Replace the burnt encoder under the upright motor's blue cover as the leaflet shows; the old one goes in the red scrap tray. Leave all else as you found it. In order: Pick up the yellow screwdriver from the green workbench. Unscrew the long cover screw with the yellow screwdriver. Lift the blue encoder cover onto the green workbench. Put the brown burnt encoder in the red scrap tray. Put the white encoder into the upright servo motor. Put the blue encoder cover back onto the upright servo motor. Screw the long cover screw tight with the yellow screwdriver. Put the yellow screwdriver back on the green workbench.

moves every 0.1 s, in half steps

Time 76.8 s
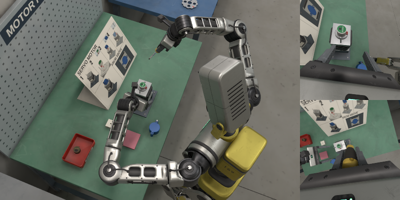C561 R520765470464591521544497590033e603744479 L502820431536571561587499450085e472785326

L535582412515510492500
L537584415513510491500
L533576420512510493500
L529566429512510495500
L522552446508508494500
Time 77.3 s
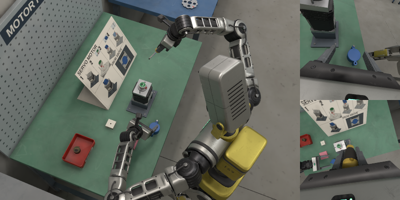C561 R520765470464591521544497590033e603744479 L511841409545560566582500443085e478795302

L514536465505504495500
L508520479
L505510489
L503504497500502500500
hold
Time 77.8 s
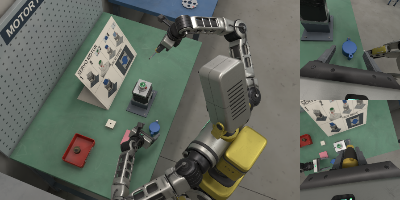C561 R520765470464591521544497590033e603744479 L513846404548557566581500441085e481797297

hold
hold
L505518510500500500497
L515538521500500500495
L521548529
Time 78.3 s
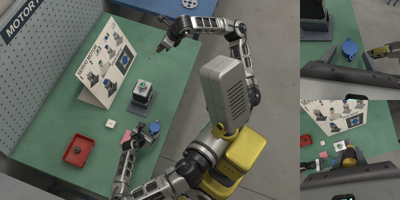C561 R520765470464591521544497590033e603744479 L515851407549557566580500441080e480799300

L523548529500502500500
L520538526
L515526519
L507512510
hold
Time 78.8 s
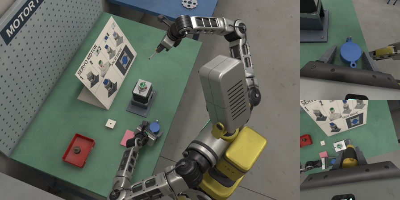C561 R520765470464591521544497590033e603744479 L519859412549557566580500440080e480805308

hold
L500500500500500500460
L500500500500500500460
L500500500500500500460
L500500500500500500460
L500498500500500500490
L500498500500500500490
L500500500500500500490
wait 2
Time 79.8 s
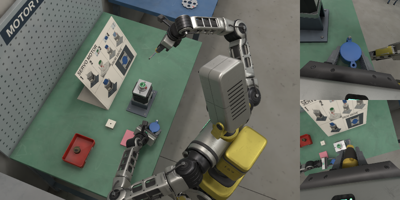C561 R520765470464591521544497590033e603744479 L519859412549557566580500440056e480805308

hold
hold
L500480500
L500458500
L498434506e488466499
L498418514e484460506
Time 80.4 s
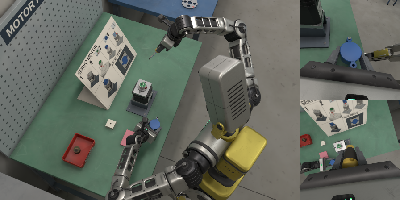C561 R520765470464591521544497590033e603744479 L519848413549557566580500440056e478801307

L496410534
L493410552499498502500
L492410566
L490412572499500502500
L486412577501500502500
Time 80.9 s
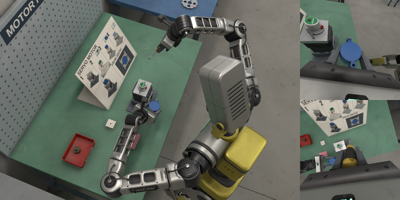C561 R520765470464591521544497590033e603744479 L517824428548559565580501440056e473793320

L480416577501498502500
L469424581
L458432582
L449444577501498498500
L447460570501498496500
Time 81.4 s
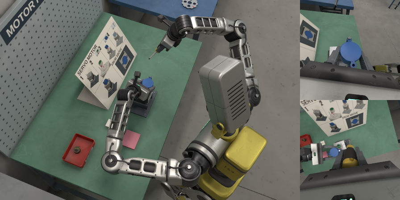C561 R520765470464591521544497590033e603744479 L507806449547559566581501441056e473786340

L458486552
L474510534502500499500
L487524517
L495526505
L498518499
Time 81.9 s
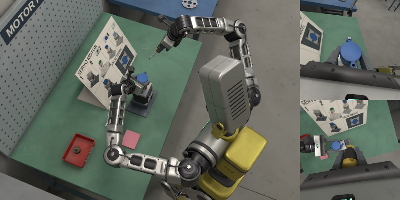C561 R520765470464591521544497590033e603744479 L502810456548557566581500441056e475789348

L501508498
hold
L500502500
hold
L500500500
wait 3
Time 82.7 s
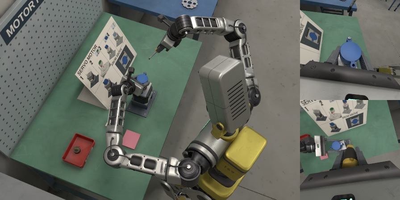C561 R520765470464591521544497590033e603744479 L502810456548557567581500441056e475789348

L502506501
L502512499
L502518499499502498500
L500520500e501502498
L500526500500500500500e501506498
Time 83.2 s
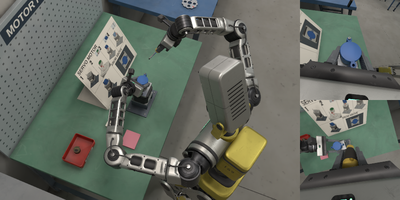C561 R520765470464591521544497590033e603744479 L502814456549557566580499441056e475790348

L500534500
L500534500
L500530500
L502524501
L500518500
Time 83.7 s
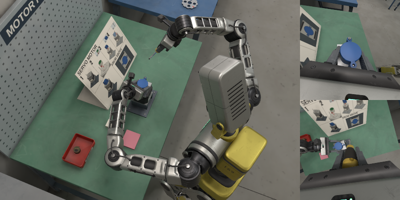C561 R520765470464591521544497590033e603744479 L502822455549557566581500441056e475794347

L500510500
hold
hold
L500506500498500499524
hold
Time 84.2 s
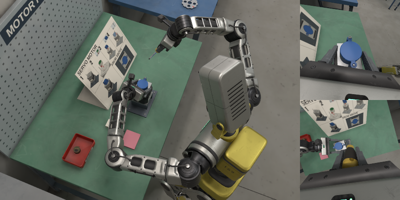C561 R520765470464591521544497590033e603744479 L502823456548557566581500441080e475795347

hold
hold
R498500499 L499496498
R487508494496500493500 L493488490
R472518488490500483500 L485476481
R452530478484500468500 L479464471
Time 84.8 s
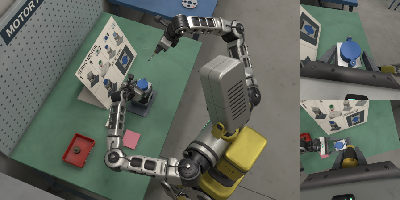C561 R517766469469593517544498590033e598744477 L501821454549557566581500441080e475794345

R441538473478500460500 L476460468
R439540472478500460500 L480468474
R450536477482500468500 L487480482
R470532487489500480500 L493488490
R487526494496500493500
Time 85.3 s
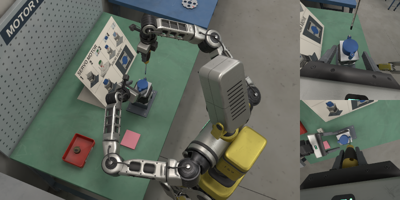C561 R504776463499600500544500590033e572746464 L496813447548557566581500441080e473791340

R498516499
hold
L500500500
R500500500
hold
hold
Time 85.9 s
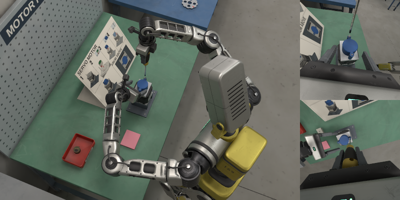C561 R504778463500600500544500590033e572747465 L496813447549557566581499441080e473791340

R499508498
R499516496
R501520498
R500518500500508500500
R500512500498550499500
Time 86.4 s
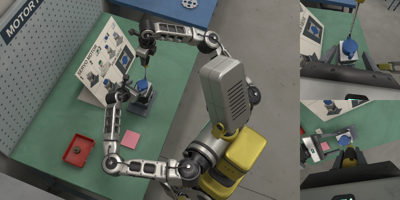C561 R504782462500600500549500587033e572749466 L496813447549557566581500441080e473791340

R499508502500594500500
R499508502500616500500
R502508501500620500500e506488500
R502508501500622500500e508486500
R502508501498622499500e506490500
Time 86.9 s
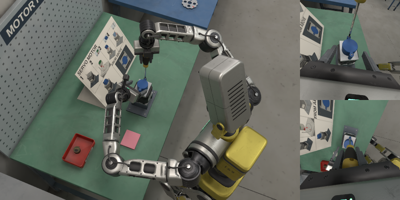C561 R504782462500600500600500500033e574746466 L497813447549557566581500441080e473791340

R500508500498622499500
R500508500500622500500
R501508498500622500500
R501508498500622500500
R498508499500622500500
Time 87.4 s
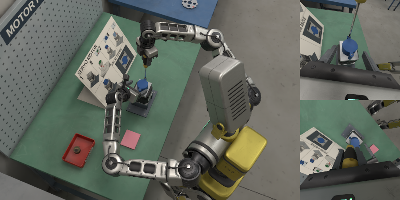C561 R505782462500600500544500410033e575744465 L497813447549557566581500441080e473791340

R498508499500620500500e504484493
R499508498500622500500
R499508498502622501500
R496508499500622500500
R496508499500622500500
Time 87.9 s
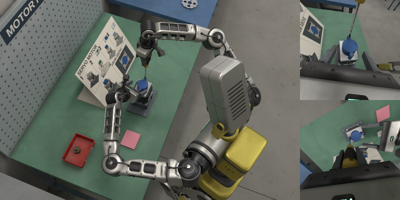C561 R505782461500600499439499421033e576740463 L497813447549557566581500441080e473791340

R496508499501622498500
R496508499501620498500
R498508501500620500500e502482486
R498508501500622500500
R496508501501622498500
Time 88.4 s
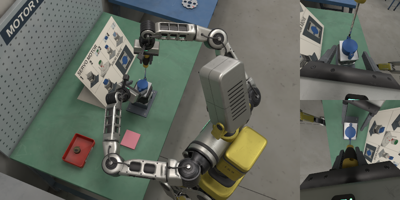C561 R504782461499600499402499519033e576736460 L497813447549557566581500441080e473791340

R496508501501614498500
R498508501501572498500
R500508500500528500500
hold
hold
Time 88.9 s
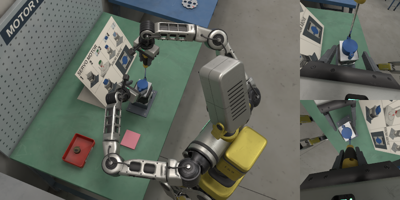C561 R504782461499600500419500559033e576734458 L497813447549557566581500441080e473791340

R500498500
R500490500501492498500
R500488500500450500500
R502492499500406500500
R502498501500384500500
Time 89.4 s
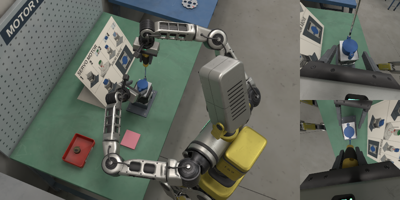C561 R504780461500600500401500517033e576735459 L496813447549557566581499441080e473791340

R502500501500380500500
R502500501500380500500e501508511
R502500501500380500500
R502498501500380500500
R501500502500380500500
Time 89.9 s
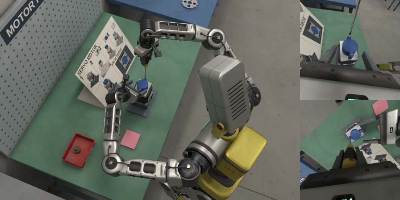C561 R505780462500600500441500419033e575739462 L496813447549557566581500441080e473791340

R501500502499380502500
R501500502499380502500
R499500502500380500500
R499500502500380500500e495510503
R498500501500380500500
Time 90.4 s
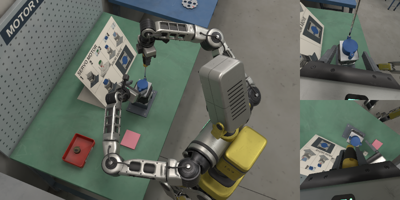C561 R505781462500600500546500411033e575742464 L496813447549557566581499441080e473791340

R499498502500380500500
R498500501500378500500
R498500501500378500500
R498500499500380500500
R498500499500380500500
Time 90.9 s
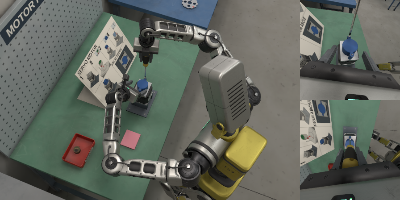C561 R504780462500600500600500502033e573746465 L496813447549557566581500441080e473791340

R496500499500380500500e496504499
R498500499500380500500
R499500498500380500500
R499502498500386500500
R498510499500428500500
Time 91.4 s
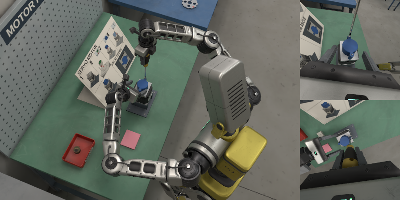C561 R503781462500600500548500588033e572748465 L496813448549557566581499441080e473791340

R500516500500482500500
R502512501500546500500
R502506501500594500500
R501508502500616500500
R501508502500620500500e506492500
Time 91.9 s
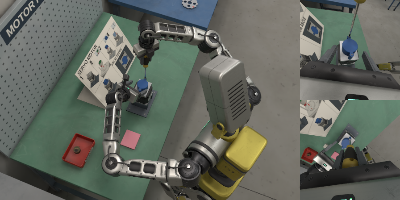C561 R504782462500600500590500543033e573748466 L496813447549557566581500441080e473791340

R502508501500622500500e507488498
R500508500500624500500e507488498
R500508500498624499500e505490497
R500508500498622499500
R501508498500622500500
